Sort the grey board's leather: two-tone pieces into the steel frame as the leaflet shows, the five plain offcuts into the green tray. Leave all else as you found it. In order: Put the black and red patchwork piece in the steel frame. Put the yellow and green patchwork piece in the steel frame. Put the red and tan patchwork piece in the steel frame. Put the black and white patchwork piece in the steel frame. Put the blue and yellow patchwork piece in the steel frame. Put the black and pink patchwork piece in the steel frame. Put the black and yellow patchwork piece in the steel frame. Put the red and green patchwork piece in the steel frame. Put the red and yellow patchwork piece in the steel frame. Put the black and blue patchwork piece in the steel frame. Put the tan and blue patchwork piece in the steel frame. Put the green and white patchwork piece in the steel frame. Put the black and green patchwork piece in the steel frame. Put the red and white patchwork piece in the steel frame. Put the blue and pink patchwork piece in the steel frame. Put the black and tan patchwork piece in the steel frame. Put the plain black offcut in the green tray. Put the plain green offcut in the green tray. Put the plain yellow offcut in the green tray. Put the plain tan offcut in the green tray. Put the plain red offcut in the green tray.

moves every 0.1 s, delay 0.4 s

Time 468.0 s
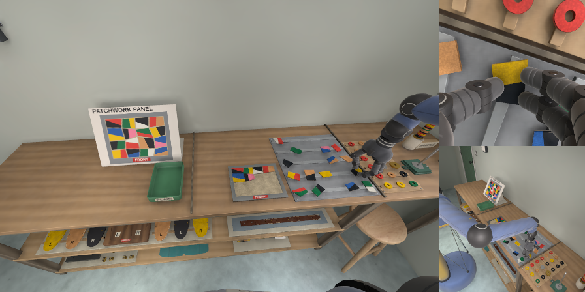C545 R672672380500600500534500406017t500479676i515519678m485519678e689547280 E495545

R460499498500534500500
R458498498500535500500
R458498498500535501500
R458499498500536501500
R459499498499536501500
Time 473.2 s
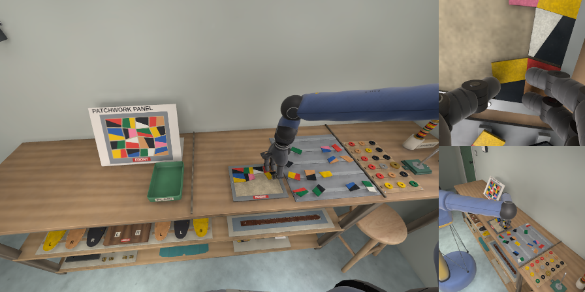C545 R565674378501600500481501598026t500475677i515524678m485524678e655550336 E495545

R524485476500497500500t500505498i500496499m500496499e526494471
R532490470500497500500t500500501i500500501m500499500e532498462
R535495467500497500500t500504499i500497499m500497499e534500457
R535498467500497500500t500498501i500500501m500501501
R533499468500496500500
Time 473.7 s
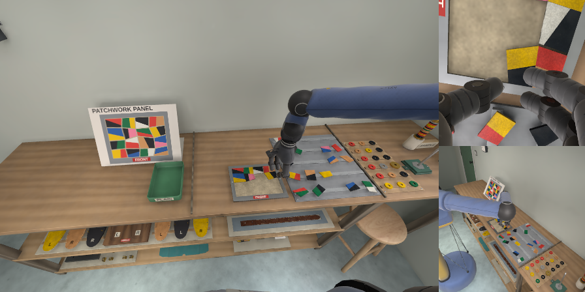C545 R570666373500600500479500598021t500478676i515522678m485521678e660547331 E495545

R528500473
R518499482499498499500
R509499490
hold
R500498499500500500500
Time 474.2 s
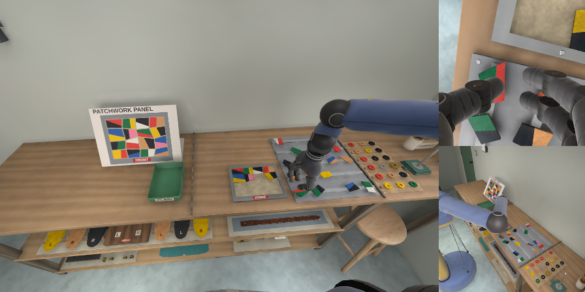C545 R588666356499600501473499596019t500479676i515521678m485520678e677548308 E495545

hold
hold
R499505499
R499511500
R499513500500499500500
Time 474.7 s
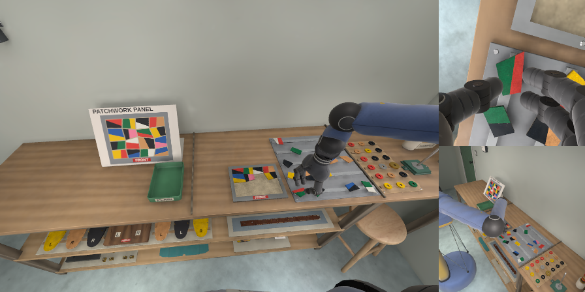C545 R592666353500600500472500596020t500478676i515521678m485521679e681549301 E495545

R499512499
R500509499
R499505499
R499502499
hold
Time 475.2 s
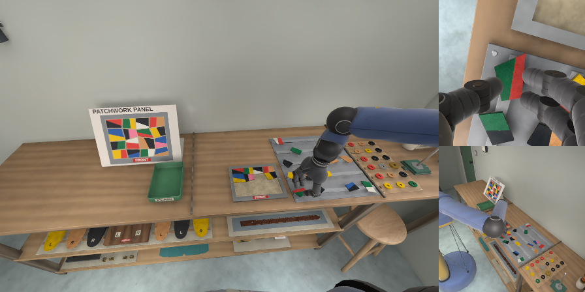C545 R592671353500600500471500596020t500478676i515521678m485521679e680551302 E495545

hold
Rt500504500i500495499m500495499
Rt500505500i500494500m500494500
hold
Rt500505500i500499500m500495500
Rt500502499i500498499m500498499
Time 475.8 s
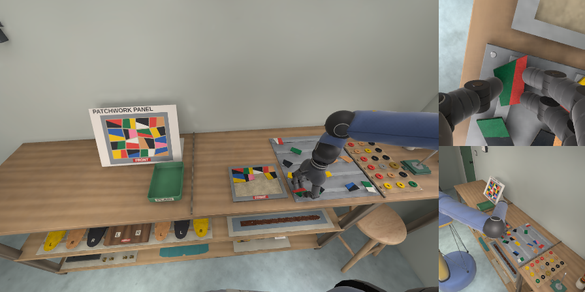C545 R593673353500600500471500596020t500478676i515521678m485521679e680552303 E495545

Rt500506498i500495498m500495498
Rt500509496i500492497m500492497
Rt500510496m500492497
Ri500492497
hold
hold
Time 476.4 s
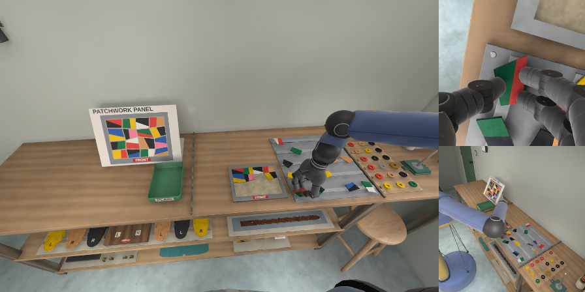C545 R593673353500600500471500596013t500482677i515517678m485517679e680552303 E495545

R499493499
R498487499500499500500
R496489500500495500500
R493495502500489499500
R488498505500479499500e493496513
R483498508500470500500e489494518
R481498509500465500500e490496518
R479498509500463500500e488497520
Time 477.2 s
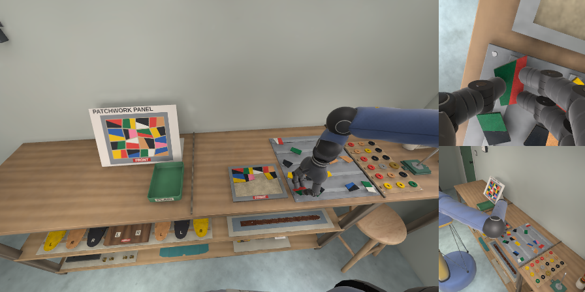C545 R591670353500600500466500594013t500482677i515517678m485517679e680551302 E495545

R479499509500462500500e486499521
R479499509501462500500e486500519
R479497510501462500500e486498519
R479498509500462500500e486498519
R479498510500462500500e484496520
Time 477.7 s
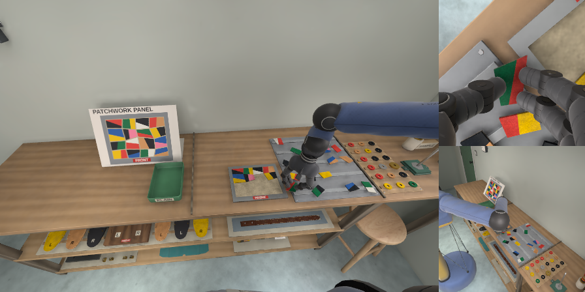C545 R582670358500600499418500557013t500482677i515517678m485517679e674548313 E495545

R479499509501462500500
R479498509501462500500
R480499509500462500500
R479499510500462500500e483497518
R478499509501461500500e482493518
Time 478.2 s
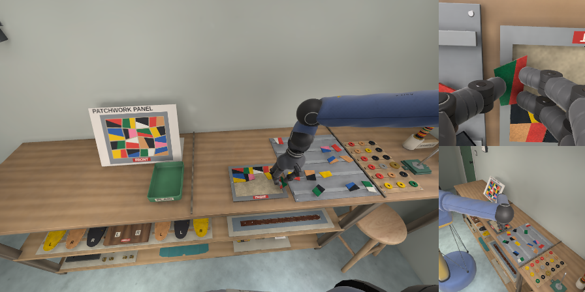C545 R571669364500600500401500487013t500482677i515517678m485517679e665546325 E495545

R479498510501462500500
R480498509500463500500
R480502509500463500500
R482505508501466500500
R486506505501475500500e487499511
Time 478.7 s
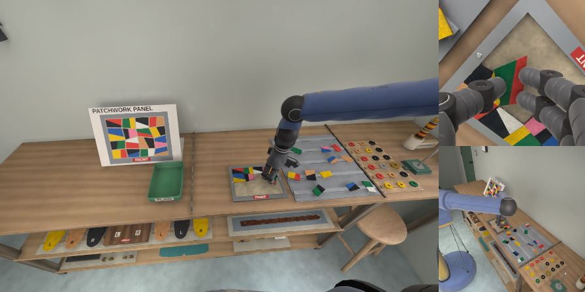C545 R560669369500600500435500424013t500482677i515517678m485517679e655544336 E495545

R491504503501485500500e493499506
R495501501501493500500
R498500499500498500500
hold
hold
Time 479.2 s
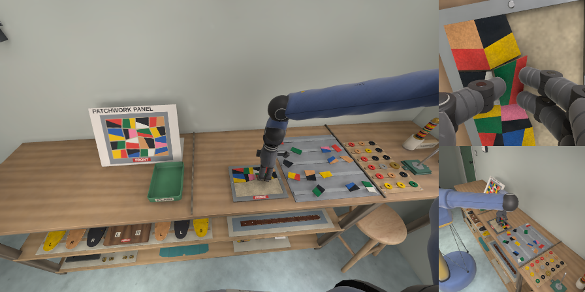C545 R551672374500600500488500401013t500482677i515517678m485517679e646543344 E495545

R500500499
R500501499500500499500
R500501499
R499501500
R499501499
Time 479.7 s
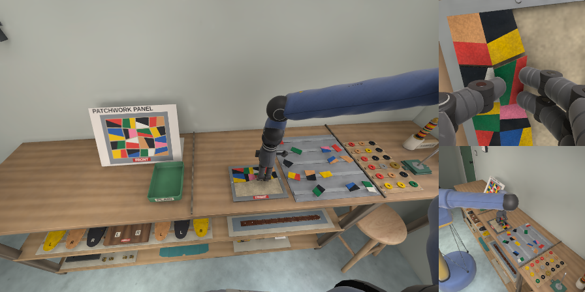C545 R551673374500600500492500400013t500482677i515517678m485517679e645543345 E495545

R499502499
hold
hold
R499499500
R499499501
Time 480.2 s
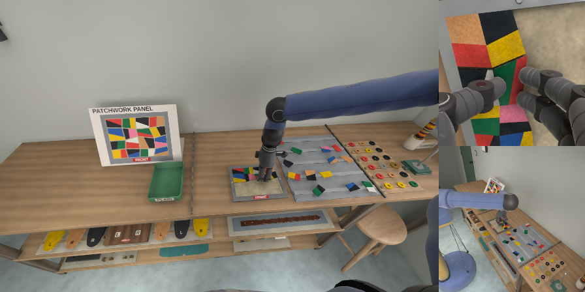C545 R551674374501600499492500400013t500482677i515517678m485517679e644544346 E495545

R499499501
hold
hold
Rt500508496i500493497m500493497
Rt500504498i500497498m500497498
Rt500499499i500501499m500501499
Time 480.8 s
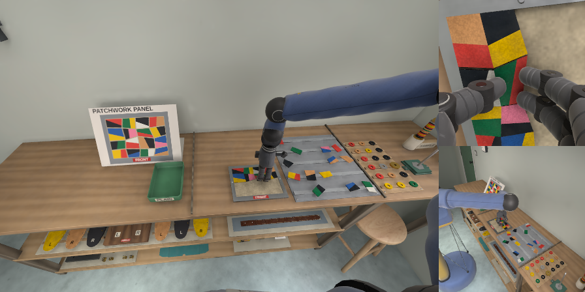C545 R551674375501600500492500400012t500482677i515517678m485517679e644544346 E495545

Rt500497501i500502500m500503500
Rt500496501i500502500m500503500
hold
Rm500501500
R499498499
R499496499
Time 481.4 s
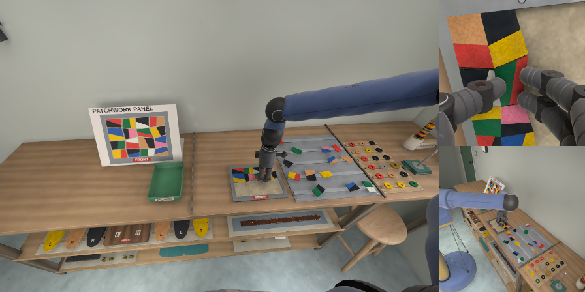C545 R551674375501600500492500400014t500481676i515518678m485518678e644544346 E495545

R499491499
R503486499500501500500t500499500i500502500m500501500
R510483498500502500500
R522483498500505500500i500501500
R536485498500508500500e530494472
R547490497500510500500e535497465
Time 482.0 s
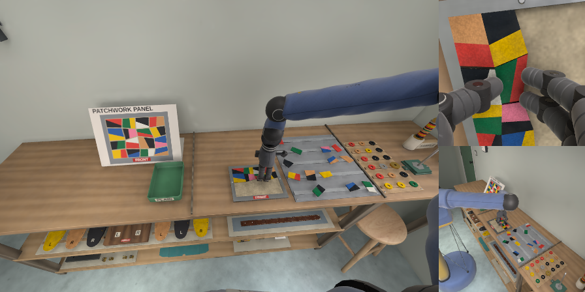C545 R551673375501600500492500400019t500478677i515520678m485520678e644543346 E495545

R551495497500510500500e537502461
R551497498500510500500e537505459
R548499497500510500500e531506462
R540499497500509500500e524506468
R527499498500506500500e517504477
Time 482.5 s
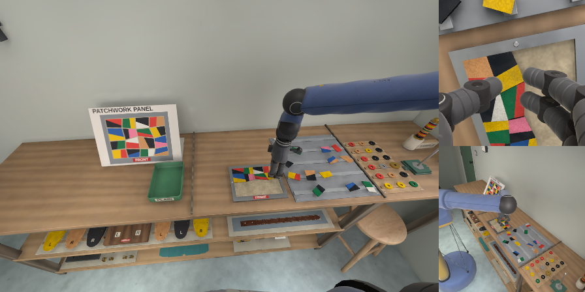C545 R566666375500600500481500402021t500478677i515521678m485521678e657540334 E495545

R514498499501503499500
hold
R500499499
hold
hold
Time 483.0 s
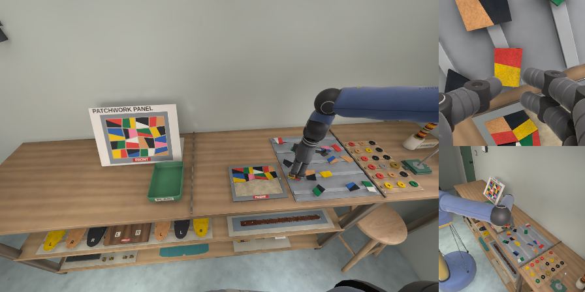C545 R589665374499600500465499406021t500478677i515521678m485521678e672542315 E495545

R500504499
R500510499
R500513499
R499513499
R499509498500500500500
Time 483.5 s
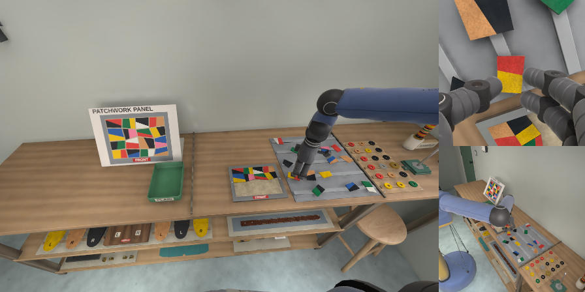C545 R591666374500600500464500407021t500478677i515521678m485521678e673542314 E495545

R499505499
R499502499
hold
hold
Rt500506500i500495500m500495500
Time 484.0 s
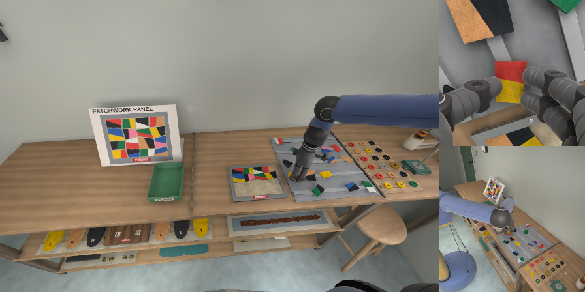C545 R591672374500600500464500407021t500478677i515521678m485521678e672545315 E495545

hold
Rt500506500i500499500m500495500
Ri500502500m500494500
Rt500504498i500498499m500497499
Rt500507497i500494499m500494498
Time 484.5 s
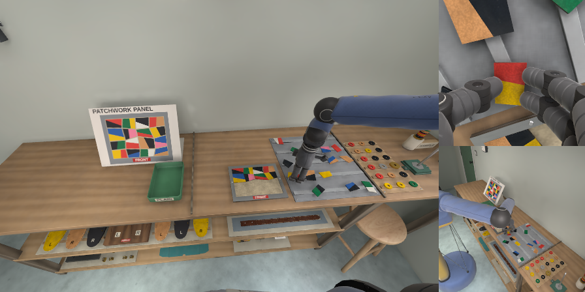C545 R591673374500600500464500407017t500480677i515520678m485519678e672546316 E495545

Rt500511495i500491497m500492496
hold
hold
hold
R499492499
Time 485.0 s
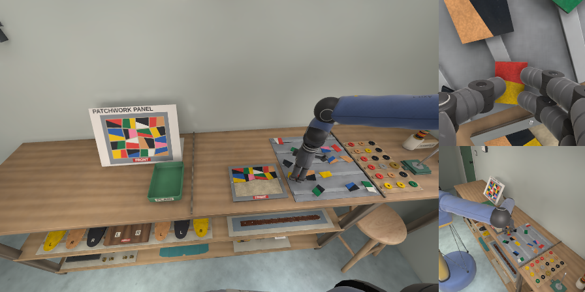C545 R591673374500600500464500407013t500482677i515518678m485517679e672546316 E495545

R498487498
R492489496500499500500
R483495493500496500500e493496509
R468498490500493500500
R456498486499491500500
R448498483499489500500
R445499481500488500500e470498535
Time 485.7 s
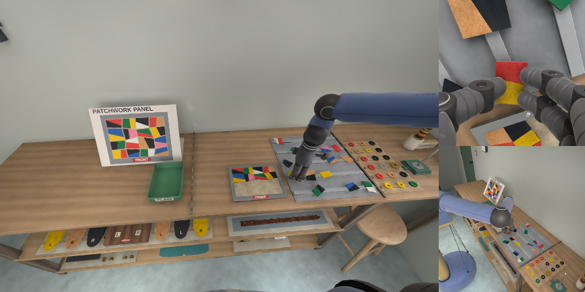C545 R589670373500600500465500406013t500482677i515518678m485517678e672545316 E495545

R445499481500488501500e468499534
R444498481500488501500e464501535
R445499481500488501500e461501535
R445499482500489501500
R446502482499489501500
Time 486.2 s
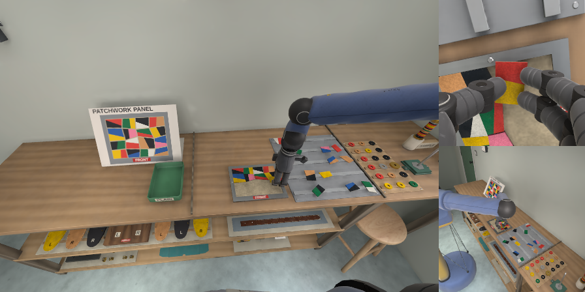C545 R564670365500600500484500401013t500482677i515518678m485517678e659543331 E495545

R451505483499489501500
R464506487500492501500e469506520
R477504491500496501500
R490501495500498500500
R498500498500499500500
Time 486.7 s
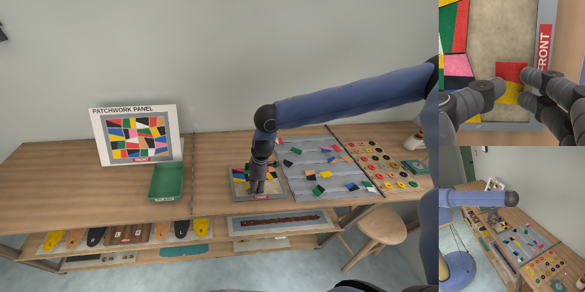C545 R535670355500600499506499400013t500482677i515518678m485517678e636543352 E495545

hold
R499499500
hold
hold
R499500499
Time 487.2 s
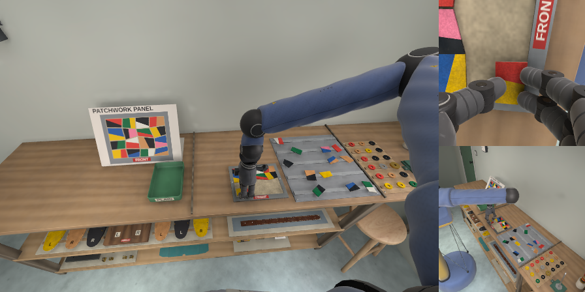C545 R527672352499600499512500401013t500482677i515518678m485517678e626544359 E495545

R499501500
R499501500
R499501499
R499501499
R499502499
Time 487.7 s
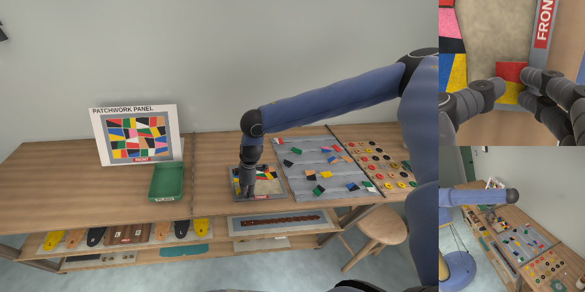C545 R526673353499600499512499401013t500482677i515518678m485517678e626545359 E495545

hold
hold
R498498498
R497499497
R498499497
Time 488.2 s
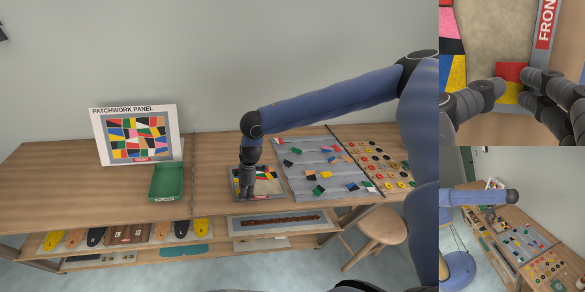C545 R526674353499600499512499401013t500482677i515518678m485517678e625546359 E495545

hold
hold
hold
Rt500509496i500493497m500493497
Rt500504498i500496499m500497499
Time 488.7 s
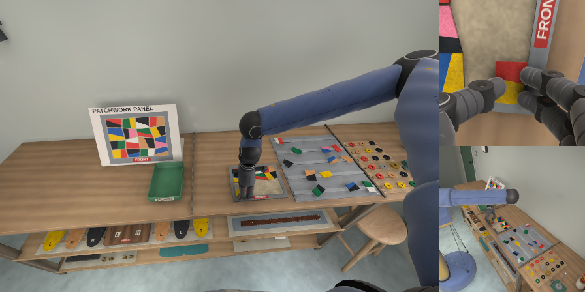C545 R526674352499600499512500401013t500482677i515518678m485517678e625546359 E495545

Rt500498500i500501500m500501500
Rt500497500i500502500m500503500
Rt500496500
Rt500497500
Rt500499500
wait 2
R499498499
R499496499
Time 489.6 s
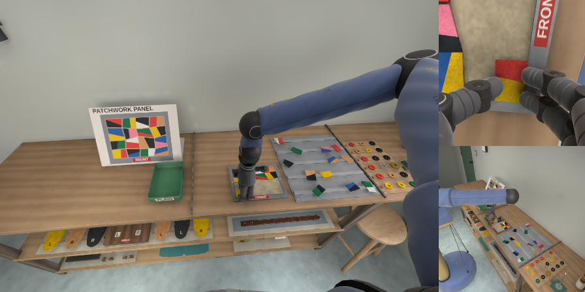C545 R526674352499600499512499401019t500478677i515520678m485520678e625546359 E495545

R499491499
R503487499500502500500t500499500i500501500m500501500
R510483500500507500500
R523483500500515500500
R538486501500525499500e541492473
R549491502500532499500e549494465
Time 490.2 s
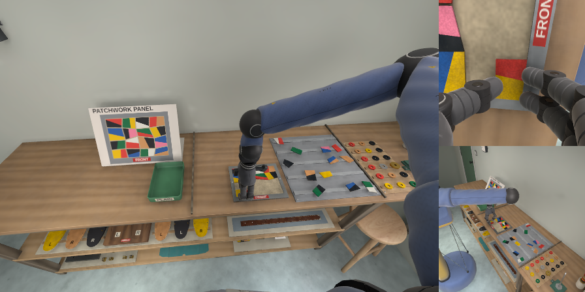C545 R526672352499600499512500401019t500478677i515520678m485520678e625545359 E495545

R553495502500535500500
R554498502500536500500
R555499502499537499500
R555499503499536499500e544504452
R554499503500536499500e541503451
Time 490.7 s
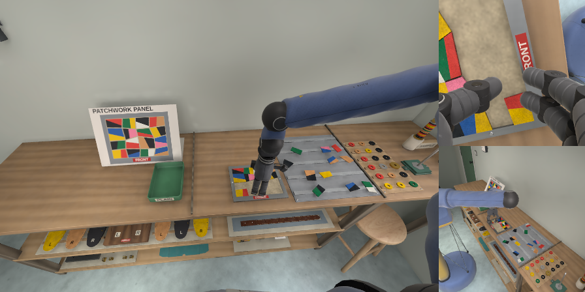C545 R545666353499600500470500405021t500477677i515521678m485521678e642541347 E495545

R555499502500537499500e539505449
R555498502500536499500e535507449
R556498502500536499500e533506448
R555499502500537499500
R554499502500536499500
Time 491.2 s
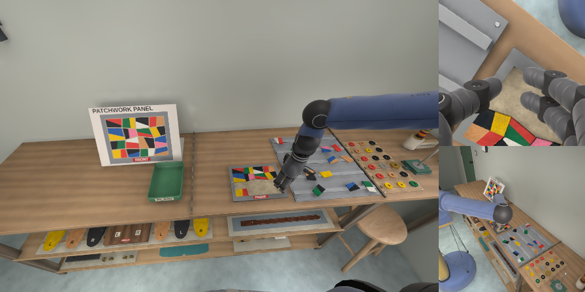C545 R575665355499600500415499447021t500477677i515521678m485521678e668543321 E495545

R555499502500536499500
R555498503500536499500
R556498503500537499500
R555498502501536499500
R556499502500537499500
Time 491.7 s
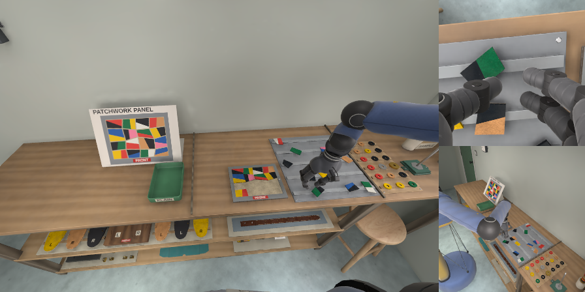C545 R606667357499600499401499514021t500477677i515521678m485521678e684548294 E495545

R554499502500536500500
R550498502501533499500
R542498501501527499500
R527498501500518499500
R514498500500511499500
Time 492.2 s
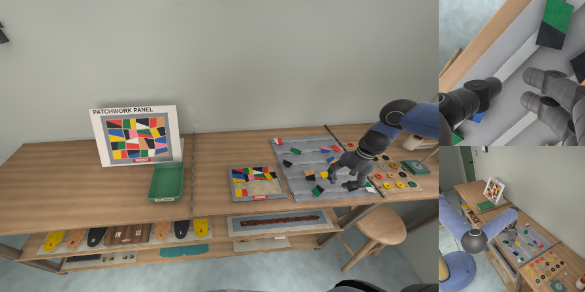C545 R637666359499600499434500575021t500477677i515521678m485521678e691552273 E495545

R504498500
hold
hold
hold
R498504499
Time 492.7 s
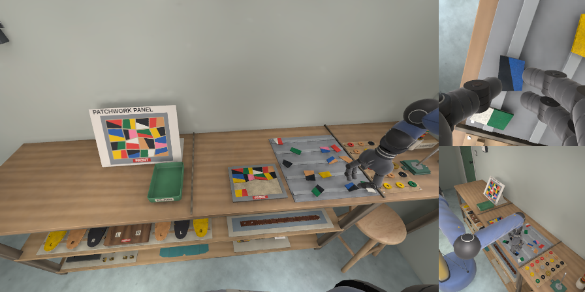C545 R654666360499600500467500594021t500477677i515521678m485521678e693553263 E495545

R498510500
R498513500
R499513500
R499509499
R499505499
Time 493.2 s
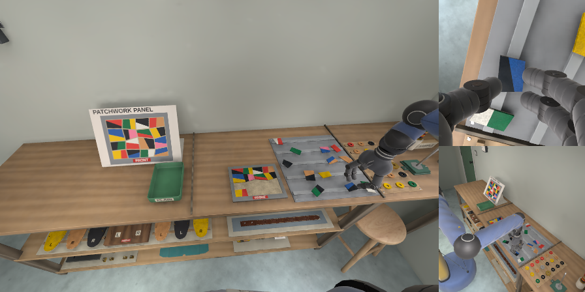C545 R654668360500600500466500594021t500477677i515521678m485521678e693553264 E495545

R499501499
hold
Rt500504500i500496500m500495500
Rt500505500i500495500
Rt500505500m500495500
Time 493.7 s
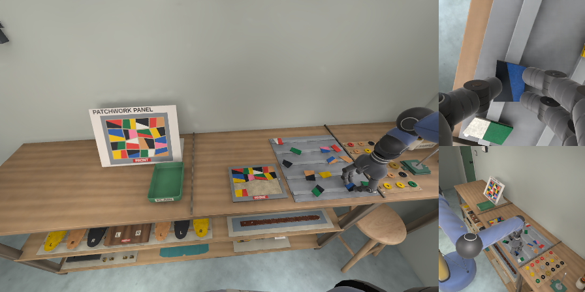C545 R654674360500600500466500594021t500477677i515521678m485521678e693554265 E495545

Rt500505500i500495500m500494500
Rt500501500i500499500m500499500
Rt500504498i500497498m500496498
Rt500508496i500494497m500494497
Rt500510496i500492497m500491497
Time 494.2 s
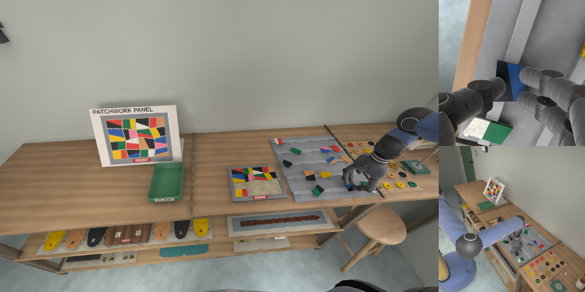C545 R654674360500600500466500594014t500481677i515518679m485517679e693554265 E495545

Rm500491497
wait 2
R499493499
R498487499500499500500
R491488498500494500500
R482494498500488500500
R468498498500478499500
R455498498500469499500
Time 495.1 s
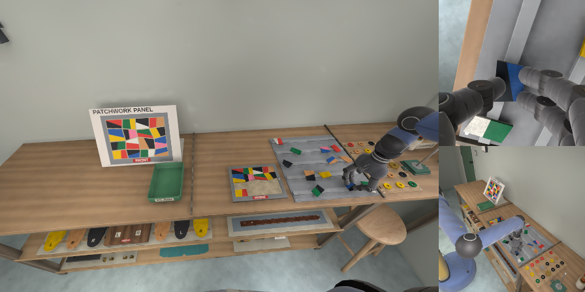C545 R653672360500600500466500594013t500481677i515517678m485517678e693554265 E495545

R447498497500463500500
R445499496499461500500
R444499495499461500500e491497534
R443498496500460500500e489495536
R444498497500460500500e486497538
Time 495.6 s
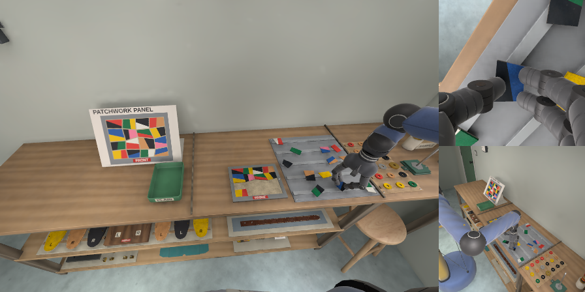C545 R637670359500600500432500574013t500481677i515517678m485517678e692553270 E495545

R443499496500460500500e484499540
R443498496499460501500e482500541
R443498496499460501500e479498542
R443499496500460500500e475499545
R443498496500460500500e472498546
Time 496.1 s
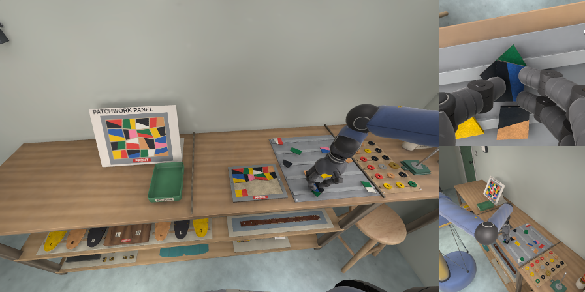C545 R608670358501600500400501507013t500481677i515517678m485517678e686552290 E495545

R444498496499461500500e469498546
R443499496499461501500e466499545
R443500496500460501500
R444499496500460500500e459499544
R446501496500462500500e452488545
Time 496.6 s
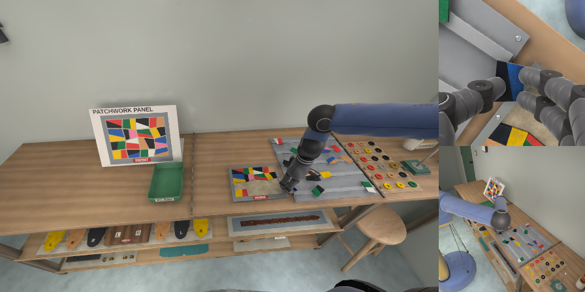C545 R577671356501600500424501436013t500481677i515517678m485517678e672551316 E495545

R452504496500466500500e456488538
R464504498500475501500e470496524
R478505497499485501500
R490502498500493501500
hold
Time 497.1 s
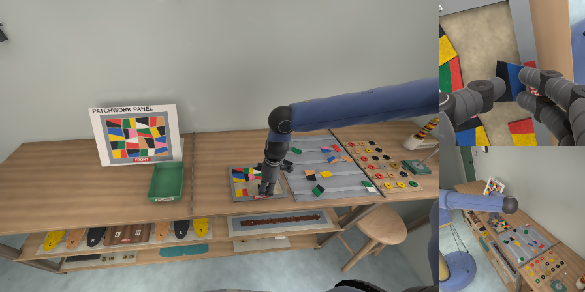C545 R547671354501600500488500401013t500481677i515517678m485517678e648547343 E495545

hold
hold
R499500499
R499501499
R499501499
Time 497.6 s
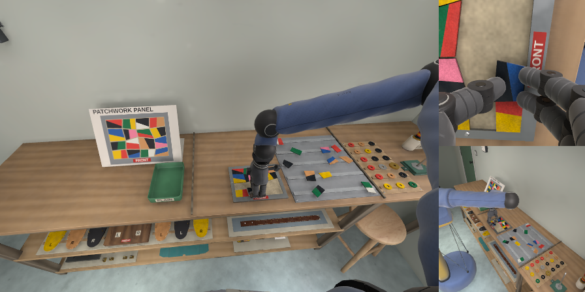C545 R539674354501600500508500400013t500481677i515517678m485517678e637547351 E495545

R499501499
R500501499
R500502499
R499501499
hold
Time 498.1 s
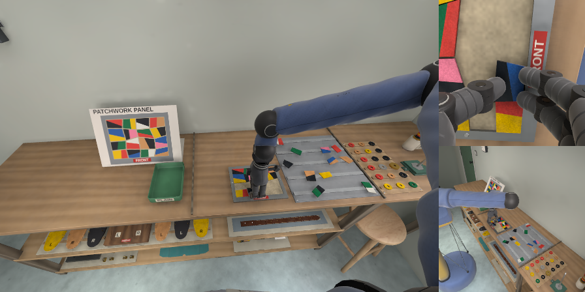C545 R539674354501600500508500400013t500481677i515517678m485517678e637547351 E495545

R498499498
R497499497
R497498497
hold
hold
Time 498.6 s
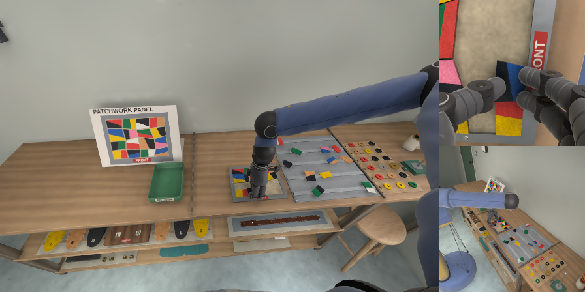C545 R539675354501600500508500400013t500481677i515517678m485517678e637548351 E495545

R499499499
Rm500492497
Rt500507497i500495498m500495498
Rt500502499i500500499m500500499
Rt500498500i500503500m500503500
Rt500497500m500503500
Ri500503500m500503500
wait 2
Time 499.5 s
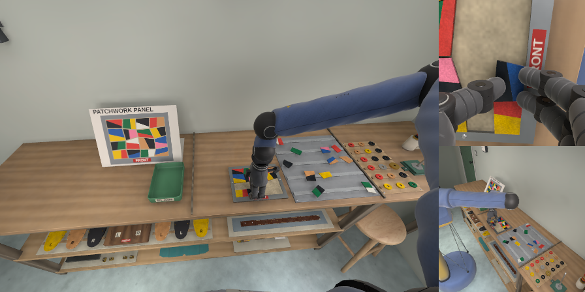C545 R539675353501600500508500400013t500481677i515517678m485517678e637548352 E495545

R499497499
R499493499
R501489499
R507485502500499500500
R517482506500498500500
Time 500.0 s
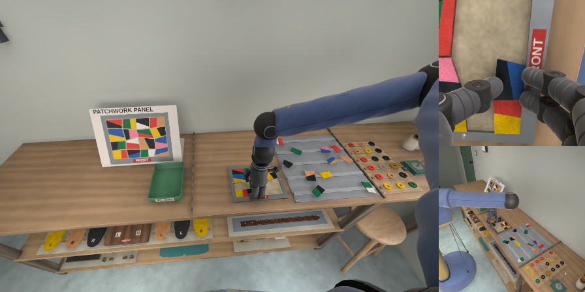C545 R539675353501600500508500400019t500478677i515520678m485520678e637548352 E495545

R533484513500497500500
R547489519500497500500e543492463
R556493523500496500500e545494458
R558496524500496500500e542500457
R559498524500496499500e536502460
